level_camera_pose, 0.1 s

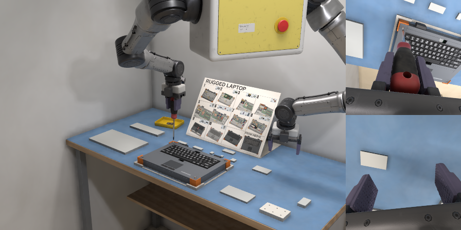R 430 710 1544, 6 98 17, 94 0 -34, 94. L -5 618 1801, 0 100 0, 81 0 -58, 31. Base. Camera 829, 0 34 94, 100 1 0
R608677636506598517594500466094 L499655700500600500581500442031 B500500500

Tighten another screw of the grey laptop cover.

L498654701500600500599500489022
